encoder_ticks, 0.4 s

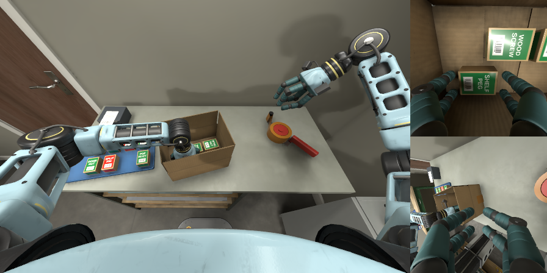R joints 57 54 -32 83 -77 101 -64, 510 -273 283, 0 62 -79, 0 -79 -62, 14, tips 19 -15 131, 19 15 131, -19 15 131, -19 -15 131. L joints 68 35 -93 111 -113 82 5, 382 78 51, 1 0 -100, 28 -96 0, 78, tips 19 47 131, 19 -47 131, -19 -47 131, -19 47 131. Torso joints 786. Base. Head 0 55. Camera 126 -1 615, 57 0 -82, 0 -100 0
2693,2664,1679,2993,1174,3201,1322,14,19,-15,131,19,15,131,-19,15,131,-19,-15,131,2819,2443,994,3316,760,2986,2101,78,19,47,131,19,-47,131,-19,-47,131,-19,47,131,786,0,0,2048,2049,2674

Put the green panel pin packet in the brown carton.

2693,2664,1679,2993,1174,3201,1321,14,19,-15,131,19,15,131,-19,15,131,-19,-15,131,2947,2462,1125,3395,945,3139,2130,78,19,47,131,19,-47,131,-19,-47,131,-19,48,131,786,0,0,2048,2049,2674
